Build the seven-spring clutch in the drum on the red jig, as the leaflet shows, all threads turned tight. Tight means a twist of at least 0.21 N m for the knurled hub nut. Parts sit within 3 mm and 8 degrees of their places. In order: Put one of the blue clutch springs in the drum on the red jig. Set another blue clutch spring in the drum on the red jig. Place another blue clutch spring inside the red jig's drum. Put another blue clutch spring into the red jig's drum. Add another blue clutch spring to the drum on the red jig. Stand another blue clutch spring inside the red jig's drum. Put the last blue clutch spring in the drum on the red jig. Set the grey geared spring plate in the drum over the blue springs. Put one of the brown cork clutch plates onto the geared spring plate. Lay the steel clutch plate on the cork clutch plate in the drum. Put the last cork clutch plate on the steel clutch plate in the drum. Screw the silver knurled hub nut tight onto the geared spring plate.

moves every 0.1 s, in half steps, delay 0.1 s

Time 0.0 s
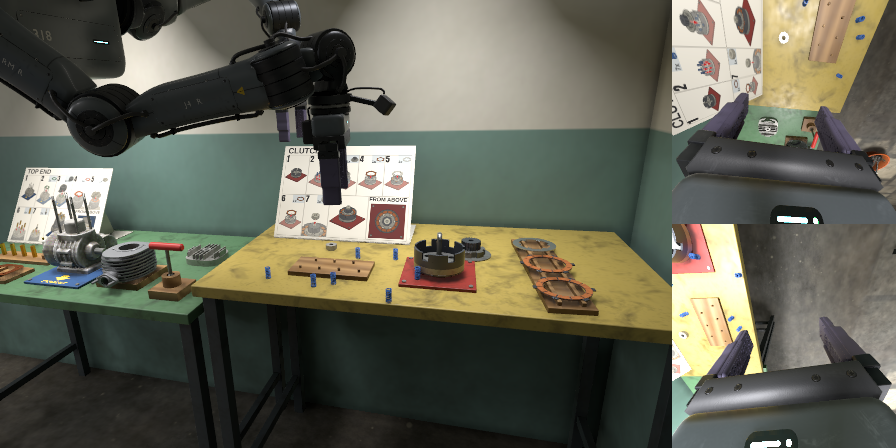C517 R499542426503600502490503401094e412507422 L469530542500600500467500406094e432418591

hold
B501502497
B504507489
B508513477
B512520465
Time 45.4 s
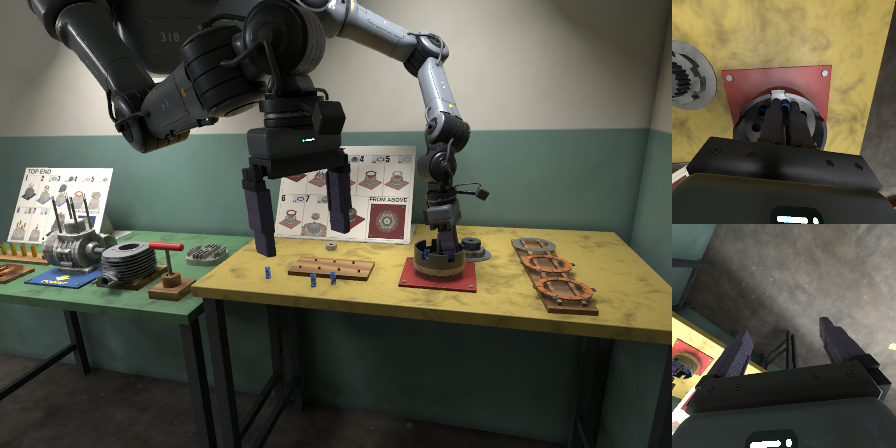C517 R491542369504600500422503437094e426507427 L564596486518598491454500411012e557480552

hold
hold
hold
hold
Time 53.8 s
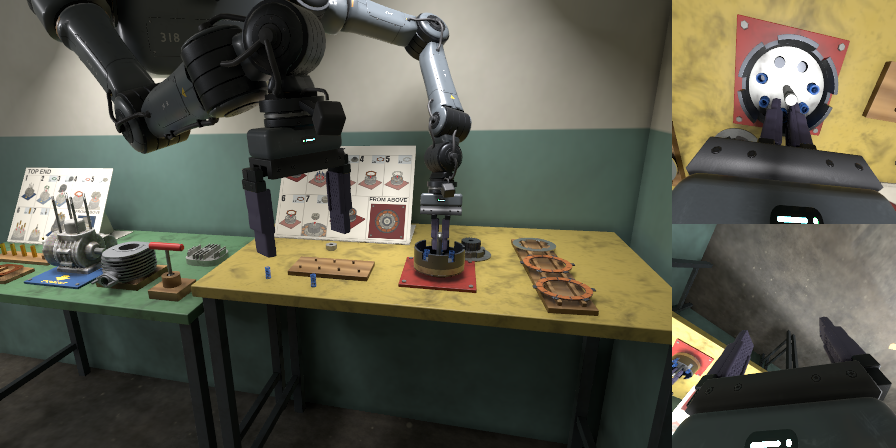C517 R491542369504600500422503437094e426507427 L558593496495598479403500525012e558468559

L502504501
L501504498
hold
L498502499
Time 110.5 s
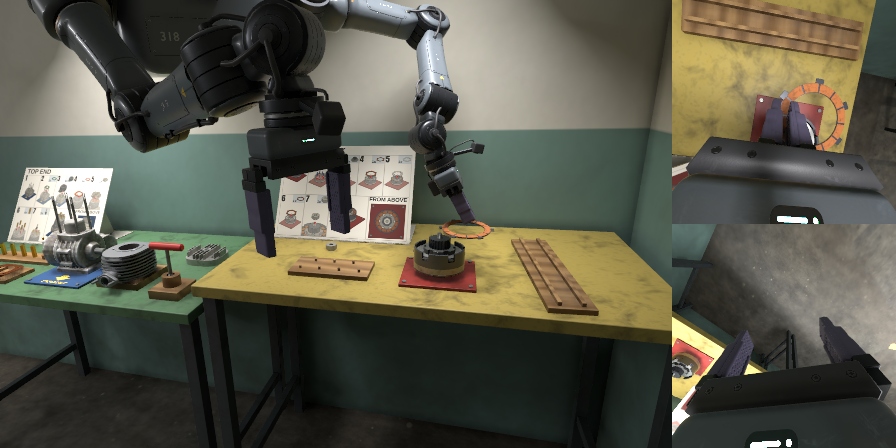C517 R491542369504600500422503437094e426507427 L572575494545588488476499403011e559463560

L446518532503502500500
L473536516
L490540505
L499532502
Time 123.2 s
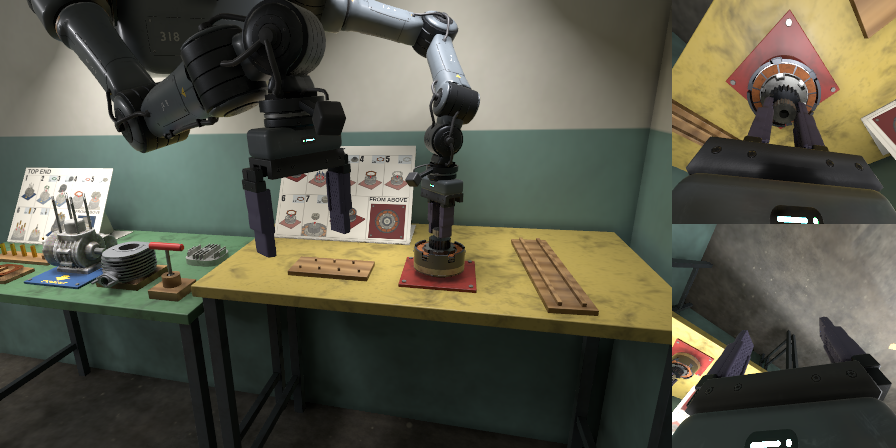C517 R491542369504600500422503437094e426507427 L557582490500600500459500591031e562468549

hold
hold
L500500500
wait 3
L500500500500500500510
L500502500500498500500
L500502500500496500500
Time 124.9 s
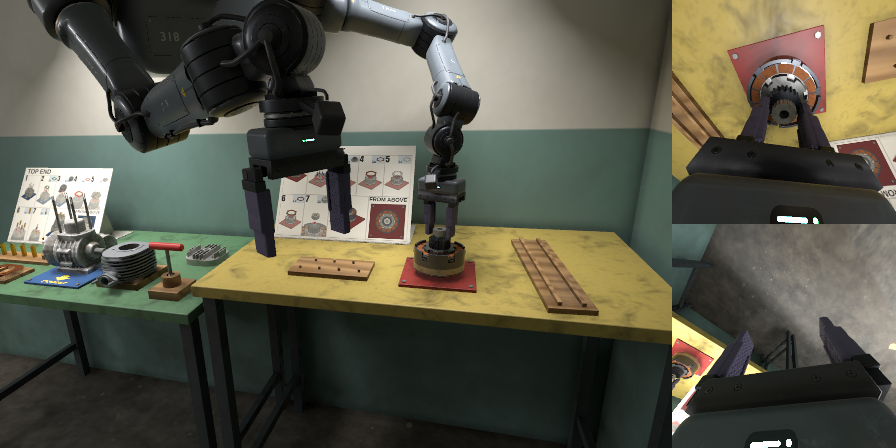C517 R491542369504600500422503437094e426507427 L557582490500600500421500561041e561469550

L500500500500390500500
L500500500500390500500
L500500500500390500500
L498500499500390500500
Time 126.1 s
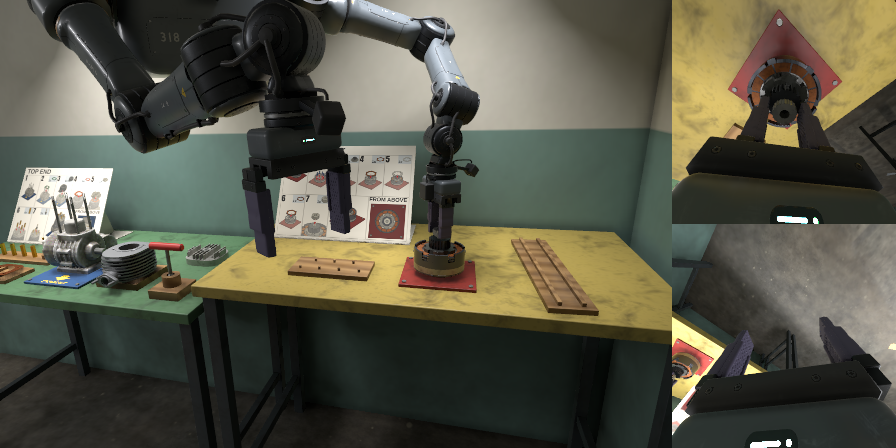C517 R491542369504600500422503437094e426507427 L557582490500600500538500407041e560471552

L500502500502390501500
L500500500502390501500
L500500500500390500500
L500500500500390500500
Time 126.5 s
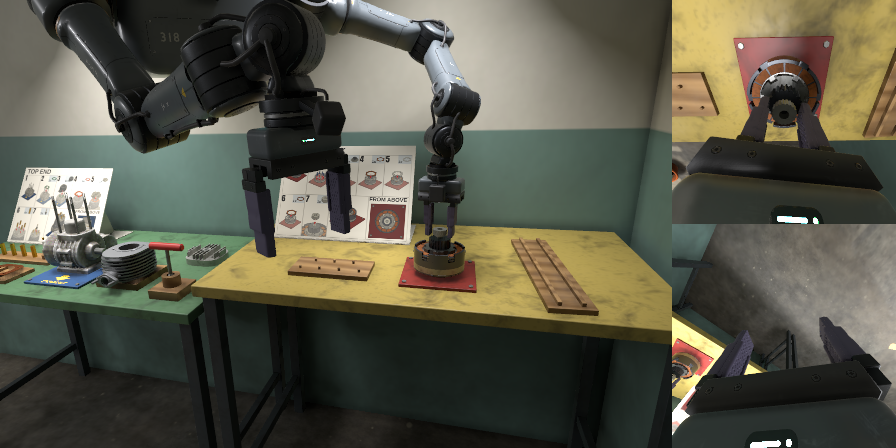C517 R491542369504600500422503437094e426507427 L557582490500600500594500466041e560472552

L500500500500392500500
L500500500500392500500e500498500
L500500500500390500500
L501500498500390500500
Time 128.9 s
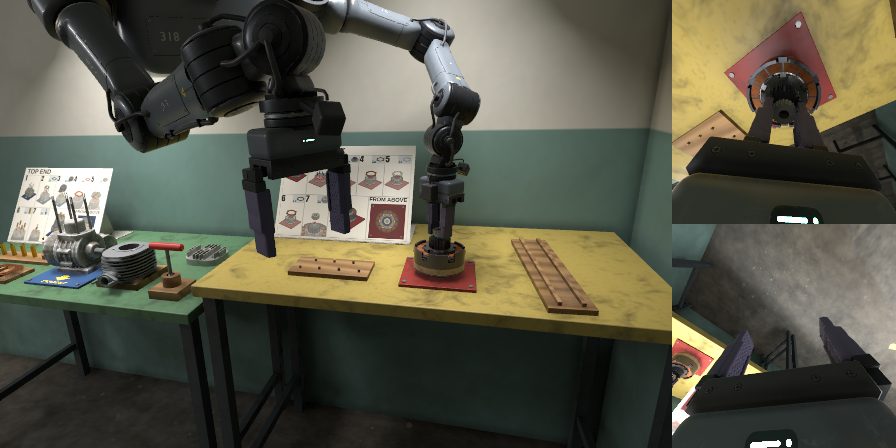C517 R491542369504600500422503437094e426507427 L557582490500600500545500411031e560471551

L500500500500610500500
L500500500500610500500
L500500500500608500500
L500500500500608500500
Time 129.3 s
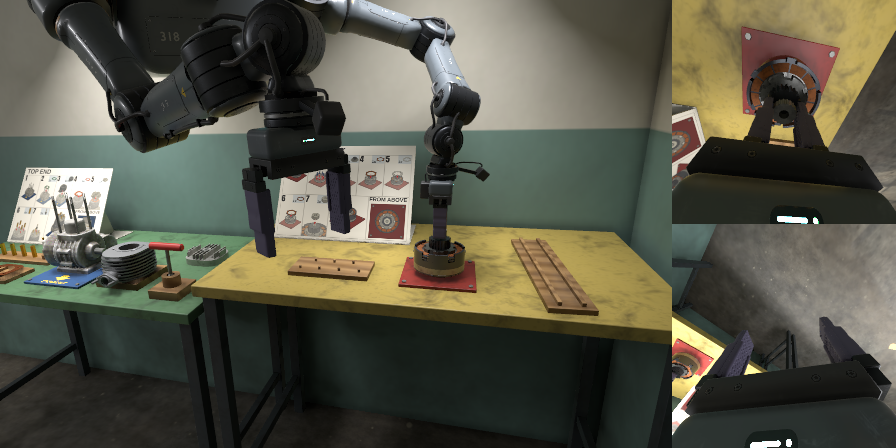C517 R491542369504600500422503437094e426507427 L557582490500600500465500406031e560471551

L500500500500610500500e504492495
L500500500500610500500
L500500500500608500500
L500500500500608500500
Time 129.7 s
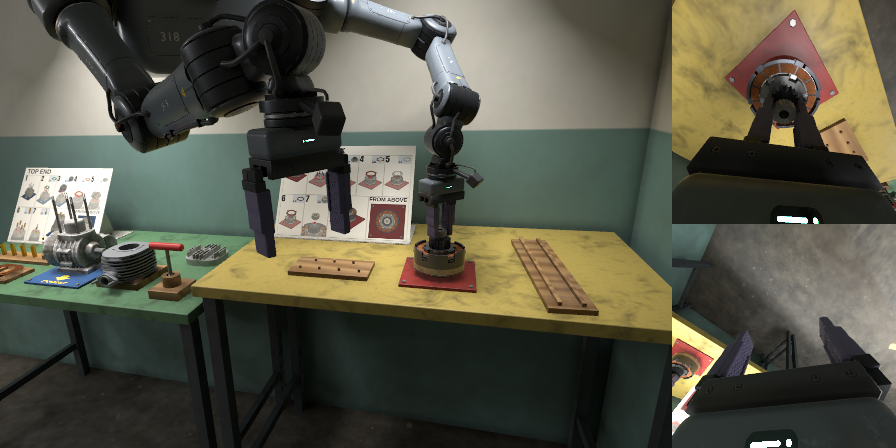C517 R491542369504600500422503437094e426507427 L557582490500600500407500462031e561470550

L500500500500610500500
L500500500500610500500
L500500500500608500500
L500500500500608500500
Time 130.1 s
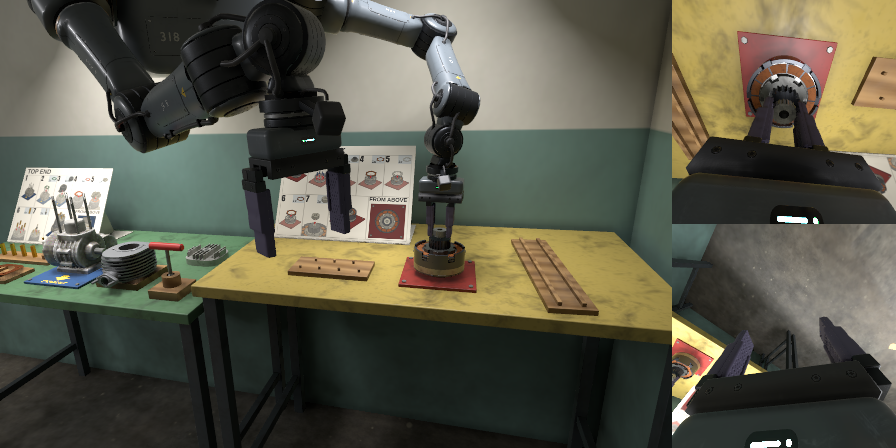C517 R491542369504600500422503437094e426507427 L557582490500600500410500543031e561470550

L500500500500602500500
L500500500500564500500
L500500500500522500500
hold
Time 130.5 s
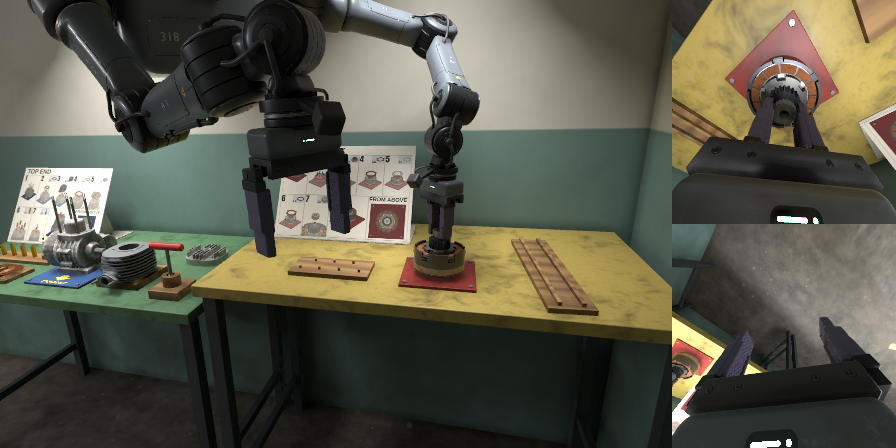C517 R491542369504600500422503437094e426507427 L557583490500600500457500590031e561469549

hold
L500500500500498500510
hold
L500500500500498500500
L500500500500494500500
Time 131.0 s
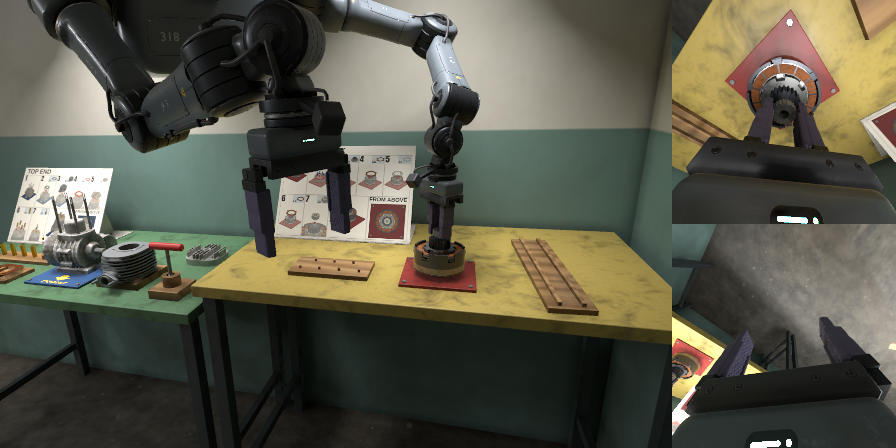C517 R491542369504600500422503437094e426507427 L557583490500600501458500591031e561469549

L500500500500490500500
L500500500500480500500
L500500500500446500500
L500500500500410500500e501496498
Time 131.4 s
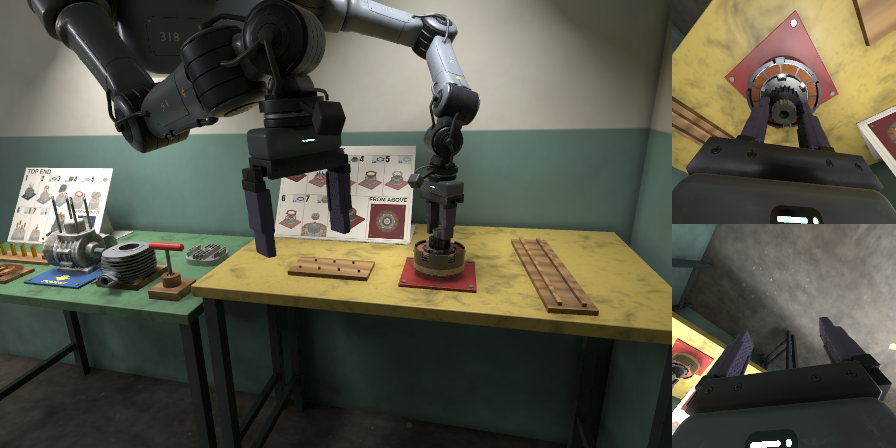C517 R491542369504600500422503437094e426507427 L557583490500600500450500586041e561469549

L500500500500394500500
L500500500500390500500
L499500502500390500500
L500500500500390500500
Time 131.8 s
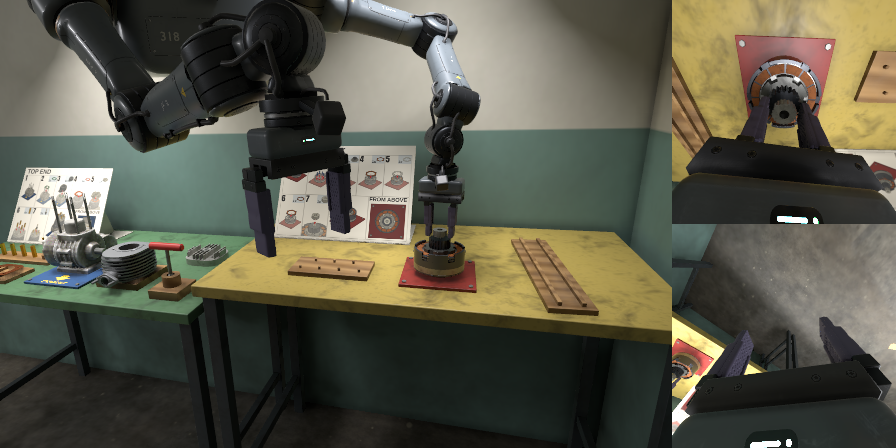C517 R491542369504600500422503437094e426507427 L557583490500600500404500529041e561469550

L500500500500392500500
L500500500500392500500
L500500500500392500500
L501500498500392500500
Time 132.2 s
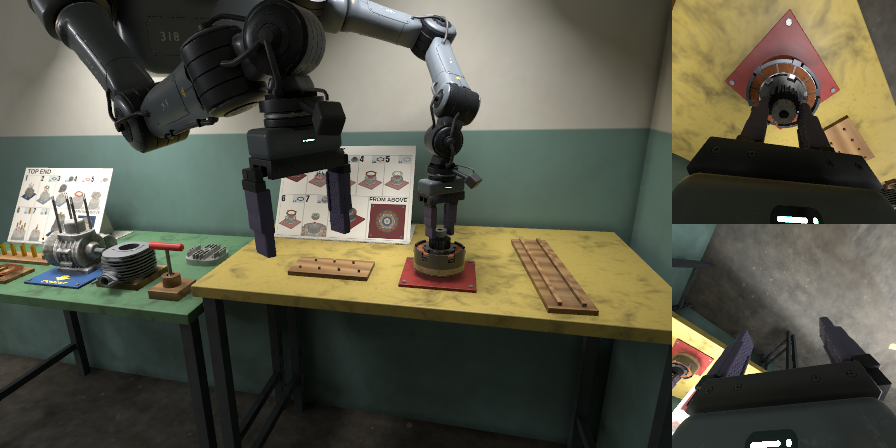C517 R491542369504600500422503437094e426507427 L556583490500600500414500449041e561470550

L500500500500390500500
L500500500500390500500
L500500500500390500500
L500500500500390500500
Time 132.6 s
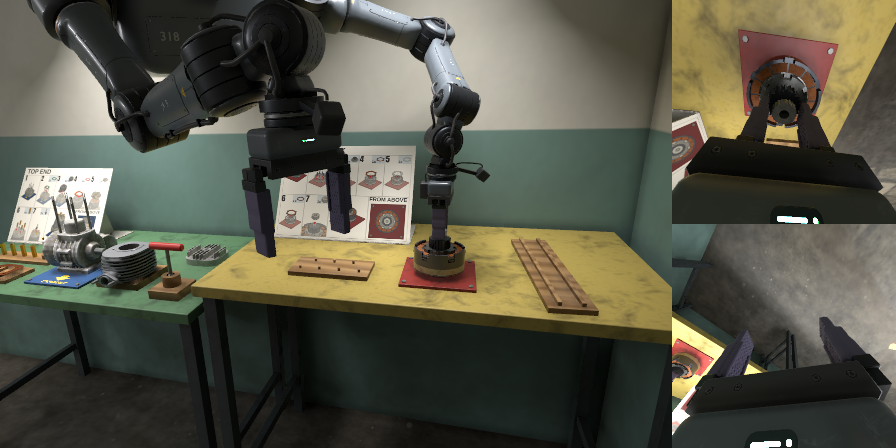C517 R491542369504600500422503437094e426507427 L557583490500600500479500402041e560471551

L500500500500392500500e501498498
L500500500500392500500
L501498498500392500500
L499500502502392501500
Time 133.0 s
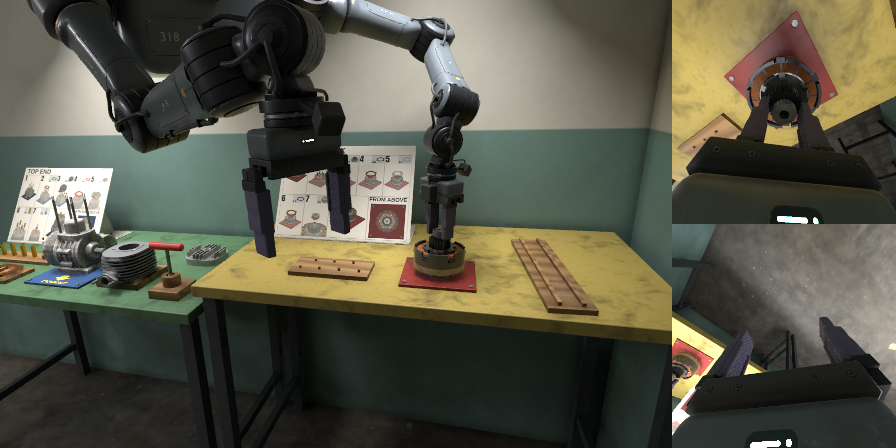C517 R491542369504600500422503437094e426507427 L557582490500600499558499419041e560471551

L500500500502390501500
L500500500500390500500
L500500500500392500500
L500500500500392500500
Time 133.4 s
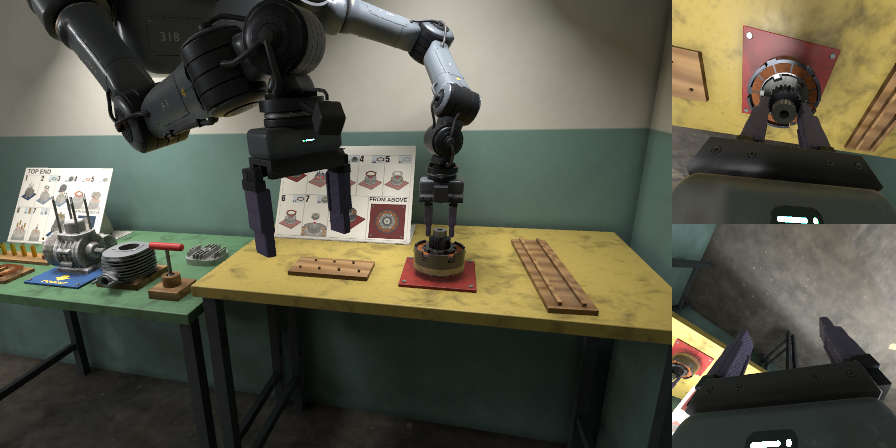C517 R491542369504600500422503437094e426507427 L557582490500600500599500488041e560472552

L500500500500390500500
L499500502500390500500
L500500500500392500500
L498500499500400500479e501498498
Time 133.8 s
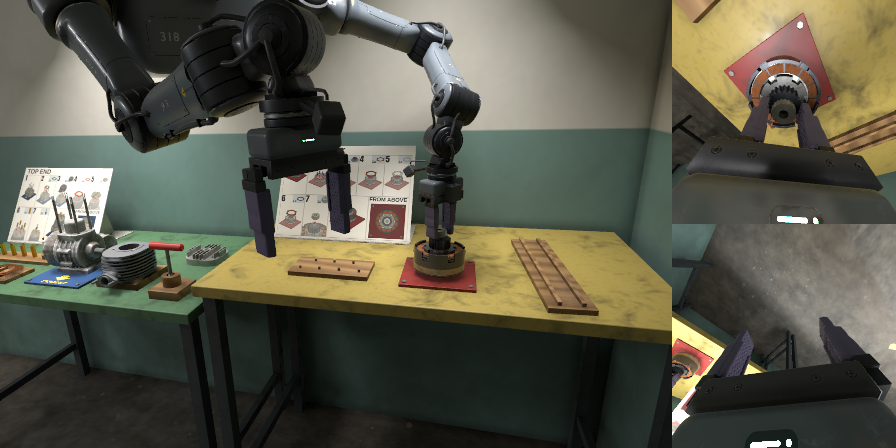C517 R491542369504600500422503437094e426507427 L557582490500600500576500565041e559474553

L498500499500438500500
L501500498
hold
L500500500500504500500
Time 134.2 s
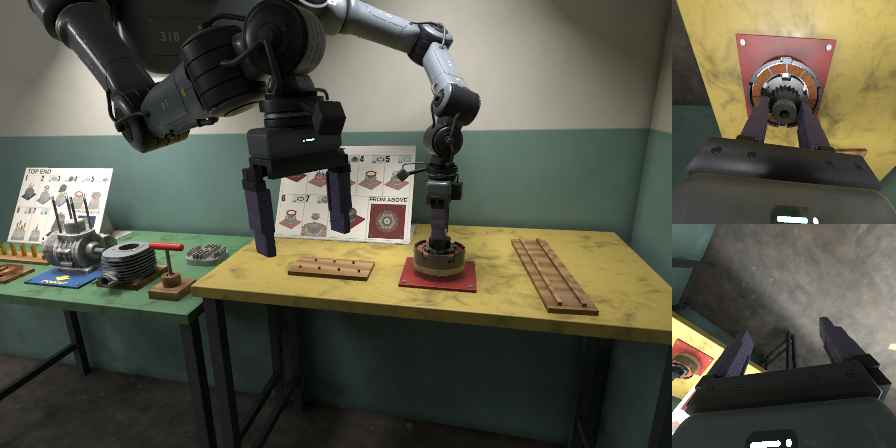C517 R491542369504600500422503437094e426507427 L557582490500600500538500593041e559474552

L500500500500510500500
L500500500500522500500
L500500500500556500500
L500500500500590500500
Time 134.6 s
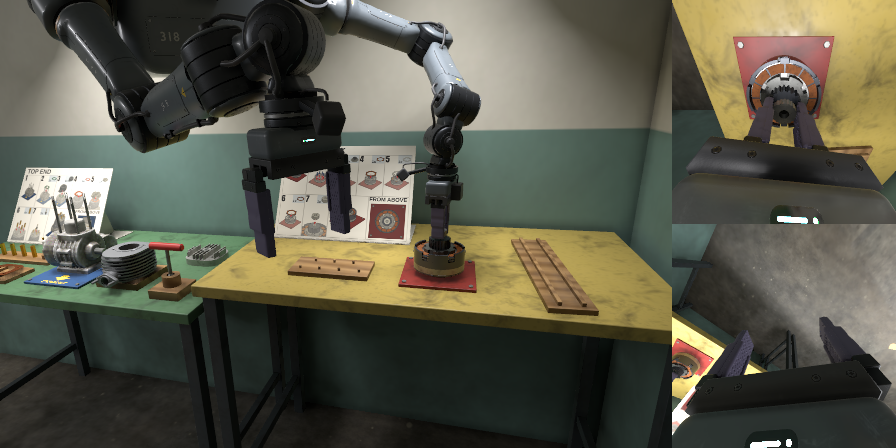C517 R491542369504600500422503437094e426507427 L557583490500600500545500589030e559474552

L500500500500606500500
L500500500500608500500
L500500500500608500500
L500500500500610500500
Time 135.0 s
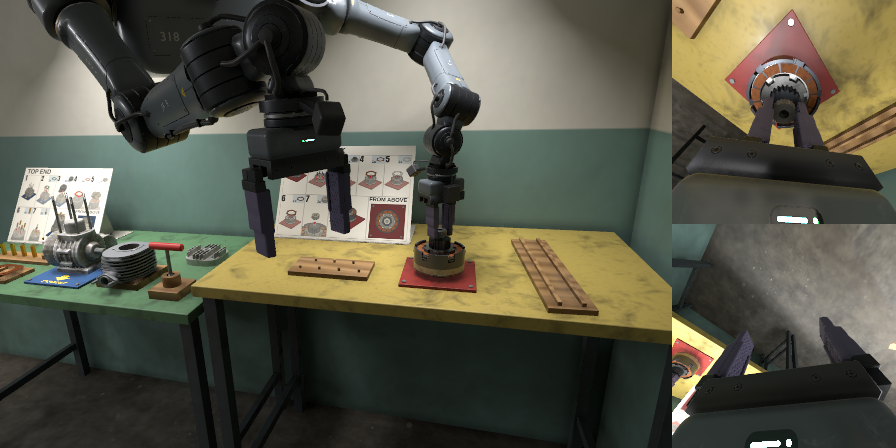C517 R491542369504600500422503437094e426507427 L557583490500600500594500535030e560473552

L500500500500610500500
L500500500500608500500
L500500500500608500500
L500500500500610500500
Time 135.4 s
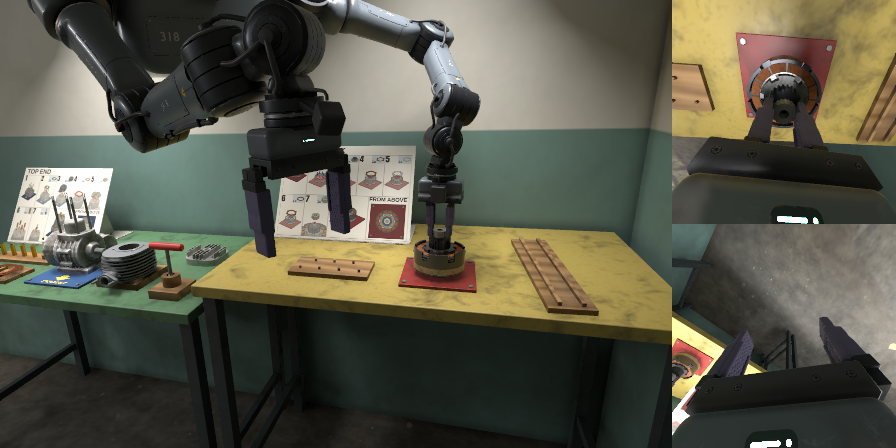C517 R491542369504600500422503437094e426507427 L557583490500600500589500455030e560472552

L500500500500610500500
L500500500500608500500
L500500500500608500500e504492495
L500500500500610500500
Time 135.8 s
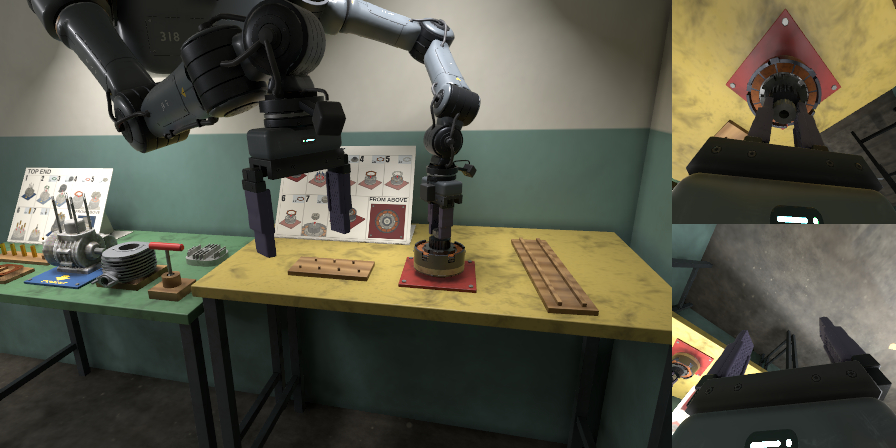C517 R491542369504600500422503437094e426507427 L557583490500600500527500404030e560472552

L500500500500610500500
L500500500500608500500
L500500500500608500500
L500500500500610500500
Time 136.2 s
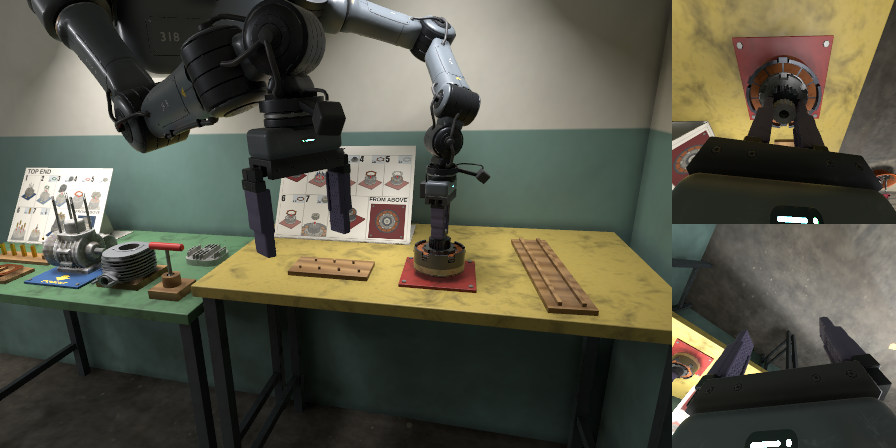C517 R491542369504600500422503437094e426507427 L557583490500600500447500415030e561471551

L500500500500610500500
L500500500498610499500
L500500500498608499500
L500500500500608500500
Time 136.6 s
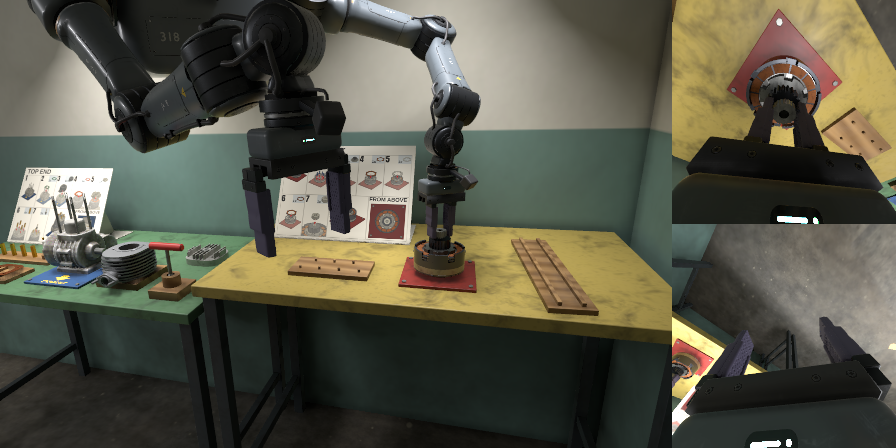C517 R491542369504600500422503437094e426507427 L557583490500600500402500482030e561470550

L500500500501610498500e504492493
L500500500500610500500
L500500500500608500500
L500500500500602500500
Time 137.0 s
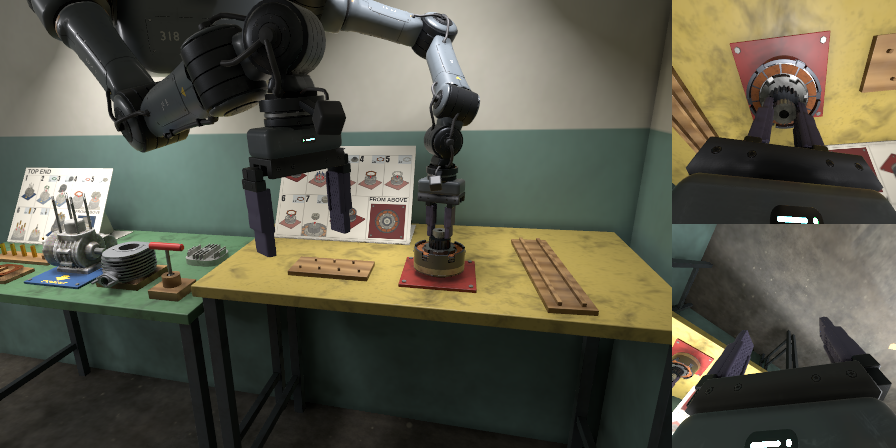C517 R491542369504600500422503437094e426507427 L557583490500600500420500560030e561469549

L500500500500564500500
hold
hold
hold
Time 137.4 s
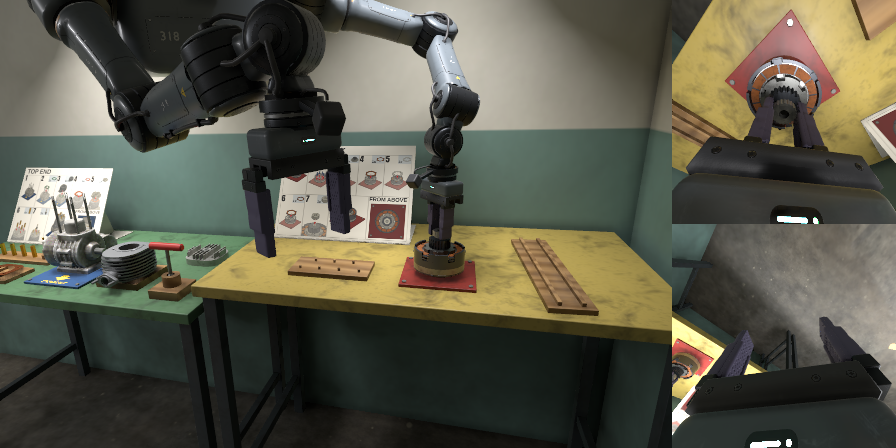C517 R491542369504600500422503437094e426507427 L557583490500600500457500590030e562469549

L500500500500500500511
L500500500500498500500
L500500500500496500500
L500500500500494500500
L500500500500490500500
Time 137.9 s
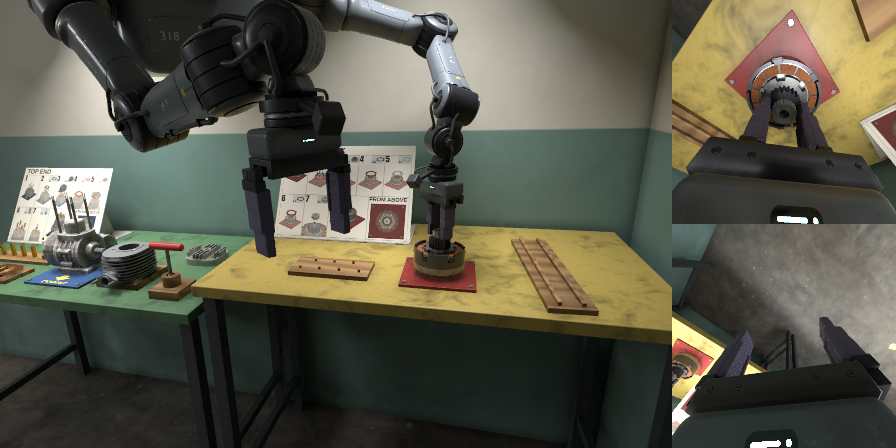C517 R491542369504600500422503437094e426507427 L557583490500600500456500590041e562469549

L500500500500480500500
L500500500500446500500
L500500500500410500500
L500500500500394500500
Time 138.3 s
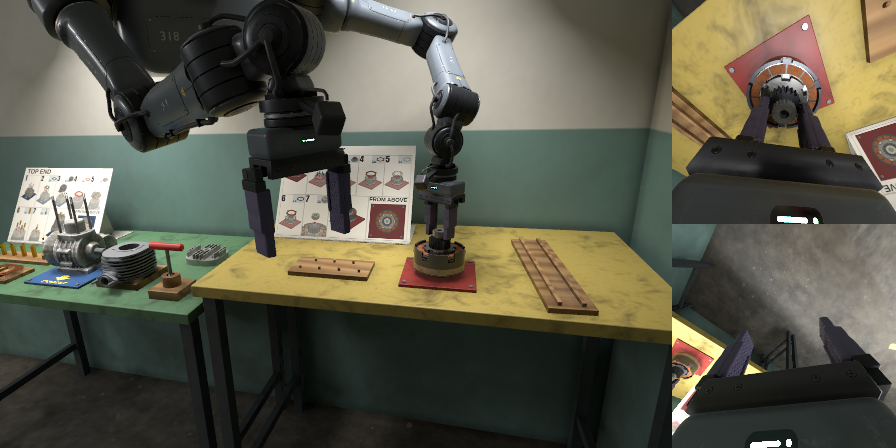C517 R491542369504600500422503437094e426507427 L557583490500600500431500572041e561469549

L500500500500392500500
L500500500500392500500
L499500502500390500500
L499500502500390500500
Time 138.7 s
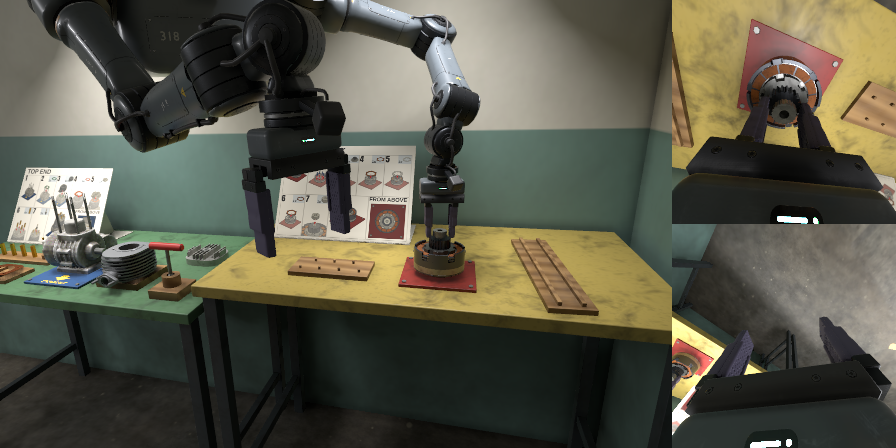C517 R491542369504600500422503437094e426507427 L557583490500600500400500498041e561470550

L500500500500392500500
L500500500500392500500e501498498
L501500498500392500500
L501498498500390500500
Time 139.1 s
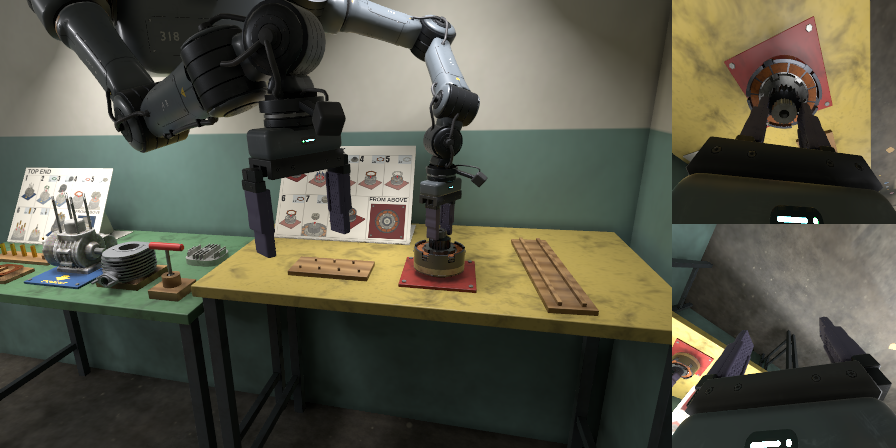C517 R491542369504600500422503437094e426507427 L557583490500600500434500425041e561470551

L499500502500392500500
L499500502500392500500
L500500500500390500500
L501500498500390500500
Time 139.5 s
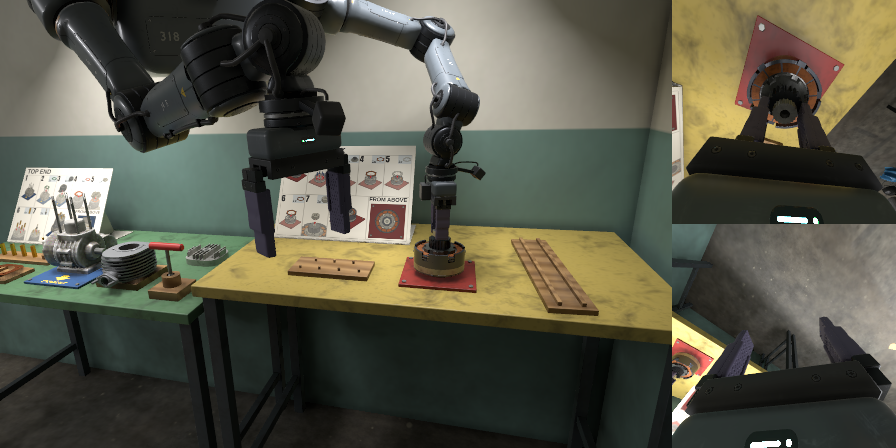C517 R491542369504600500422503437094e426507427 L557583490500600500510500401041e560471551

L500500500500392500500
L500500500500392500500
L500500500499390502500
L500500500499392502500
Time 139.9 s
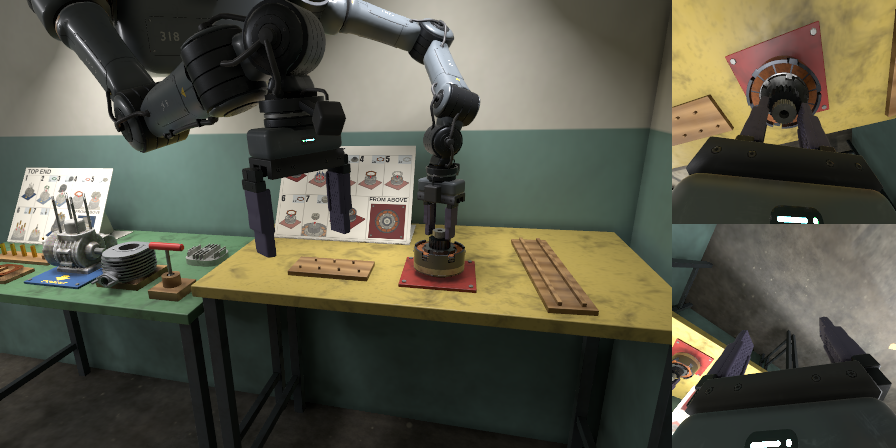C517 R491542369504600500422503437094e426507427 L557583490500600500580500440041e560472552

L500500500502392501500e501500498
L498500499502392501500
L501500498500392500500
L499500502500390500500
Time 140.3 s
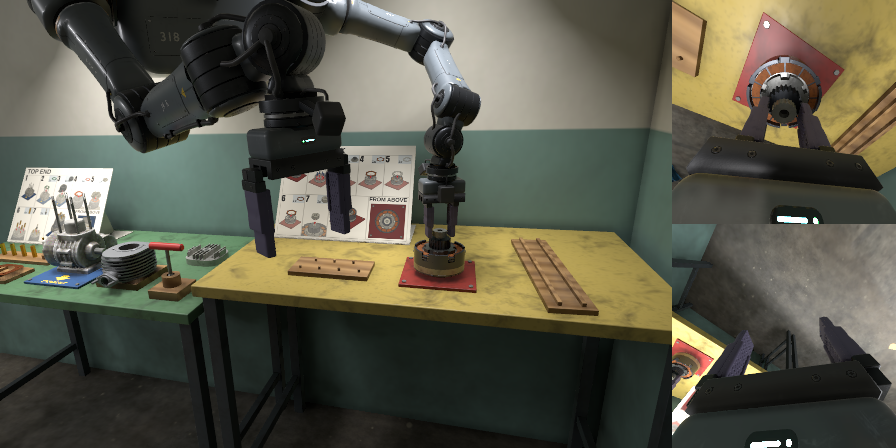C517 R491542369504600500422503437094e426507427 L557583490500600500598500518041e560473552

L500500500500390500500
L500500500500392500500
L500500500500400500478
L500500500500438500500
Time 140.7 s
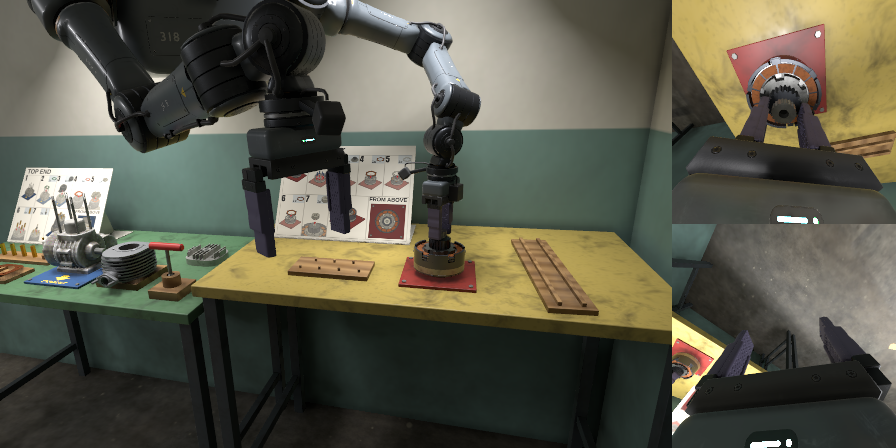C517 R491542369504600500422503437094e426507427 L557583490500600500553500585041e559474553

L500500500
hold
L500500500500504500500
L500500500500510500500
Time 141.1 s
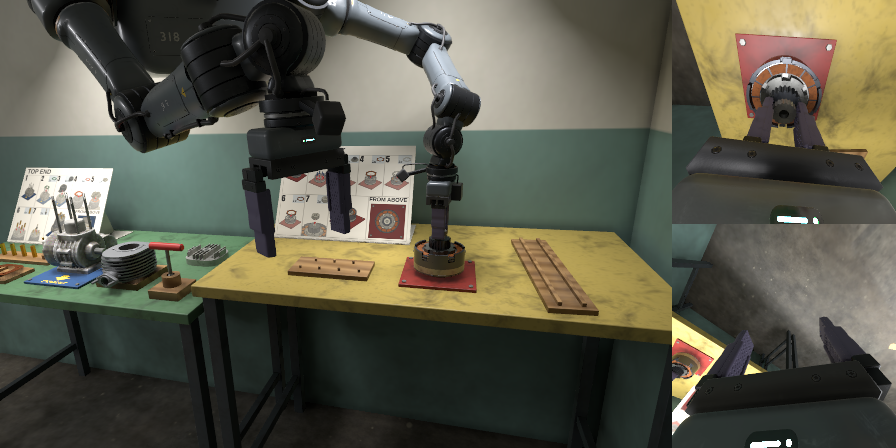C517 R491542369504600500422503437094e426507427 L557583490500600500538500593031e559474553

L500500500500522500500
L500500500500556500500
L500500500500590500500
L500500500500606500500
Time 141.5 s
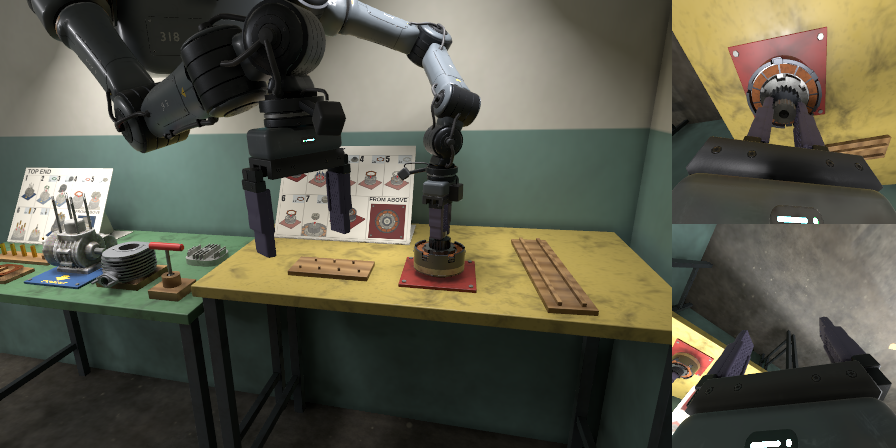C517 R491542369504600500422503437094e426507427 L557583490500600500564500576031e559474553

L500500500500610500500e505490494
L500500500500608500500
L500500500500608500500
L500500500500610500500
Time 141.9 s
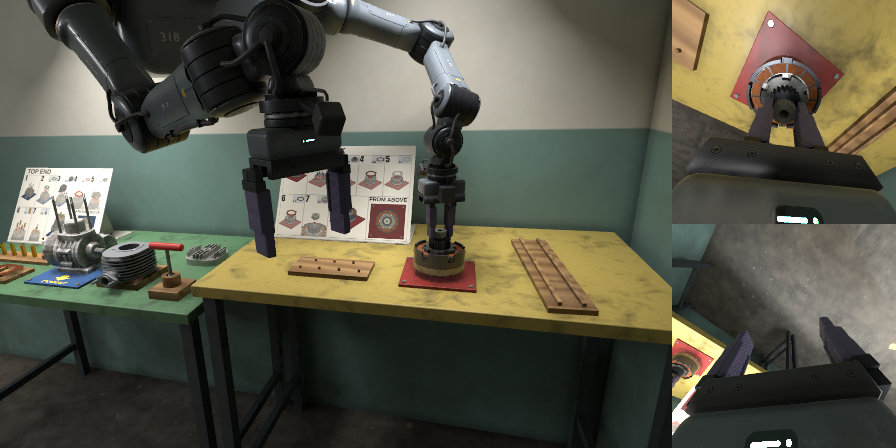C517 R491542369504600500422503437094e426507427 L557583490500600500600500505031e560473552

L500500500500610500500
L500500500500608500500
L500500500500608500500
L500500500500610500500
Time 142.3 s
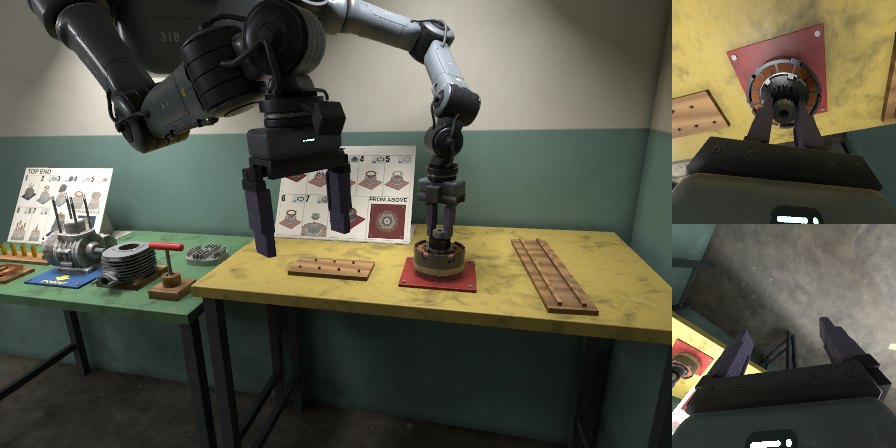C517 R491542369504600500422503437094e426507427 L557583490500600500571500430031e560472551

L500500500500610500500
L500500500500610500500
L500500500500610500500
L500500500500608500500
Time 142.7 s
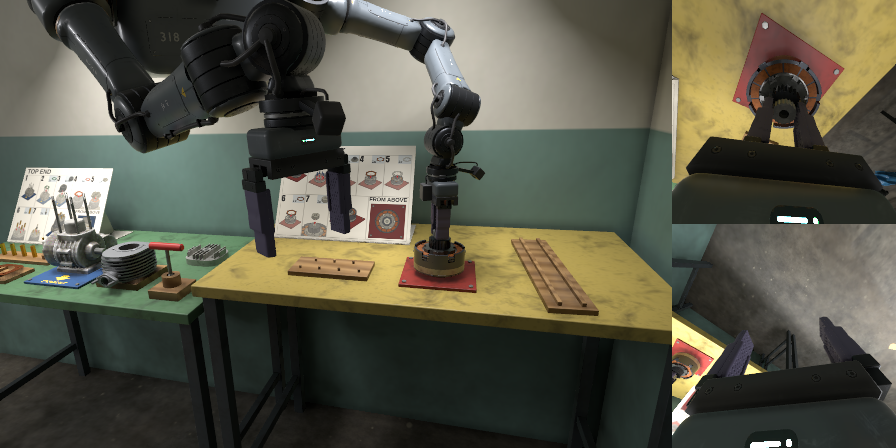C517 R491542369504600500422503437094e426507427 L557583490500600500496500400031e560472551

L500500500500608500500
L500500500500610500500e504490495
L500500500500610500500
L500500500500608500500
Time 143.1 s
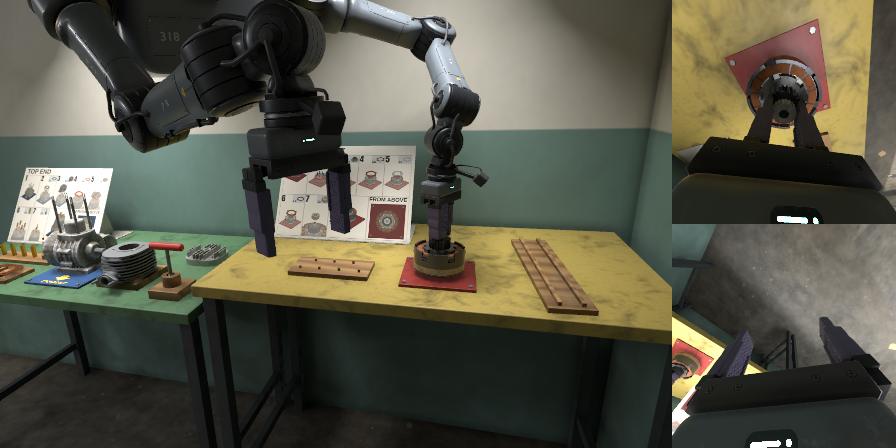C517 R491542369504600500422503437094e426507427 L557583490500600500423500436031e561471550

L500500500500608500500
L500500500500608500500
L500500500500610500500
L500500500500610500500
